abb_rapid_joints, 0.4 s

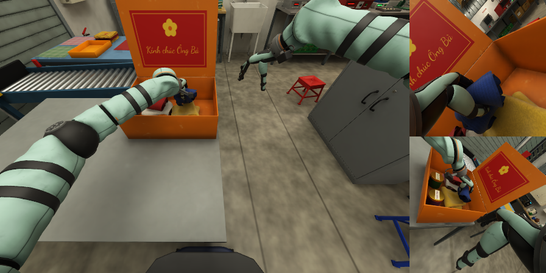R joints 110 62 -79 76 125 -68 15, 665 -163 222, 0 0 -100, 74 67 0, 81, tips 13 -8 104, 18 86 105, 3 87 106. L joints 87 35 -57 62 54 -60 63, 778 96 96, 30 -4 -95, -95 12 -30, 20, tips 13 -21 105, 18 -54 106, 3 -54 105. Torso joints 148. Base. Head 0 36. Camera 215 0 471, 64 0 -77, 0 -100 0
T_ROB_R: MoveAbsJ [110.0,61.9,-79.3,75.8,125.1,-68.4,14.6], vmax, fine, tool0;
T_ROB_R: g_MoveTo 80.6;
T_ROB_R: Set_thumb [12.7,-7.7,104.1];
T_ROB_R: Set_index [18.2,86.2,105.3];
T_ROB_R: Set_middle [3.1,86.5,105.7];
T_ROB_L: MoveAbsJ [87.1,34.5,-57.3,61.5,53.9,-59.8,62.9], vmax, fine, tool0;
T_ROB_L: g_MoveTo 20.2;
T_ROB_L: Set_thumb [13.1,-21.4,104.7];
T_ROB_L: Set_index [17.5,-54.0,105.8];
T_ROB_L: Set_middle [3.1,-54.3,105.1];
Set_torso [147.8];
Set_base [0.0,0.0,0.0];
Set_head [0.1,35.6];

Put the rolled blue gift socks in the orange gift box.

T_ROB_R: Set_thumb [12.8,-7.8,104.5];
T_ROB_R: Set_index [18.1,86.1,105.4];
T_ROB_L: MoveAbsJ [87.2,34.6,-56.9,62.9,59.3,-66.6,64.5], vmax, fine, tool0;
T_ROB_L: g_MoveTo 17.2;
T_ROB_L: Set_thumb [12.9,-23.3,104.4];
T_ROB_L: Set_index [17.5,-52.7,105.5];
T_ROB_L: Set_middle [3.1,-53.5,104.9];
Set_base [0.0,-0.1,0.0];
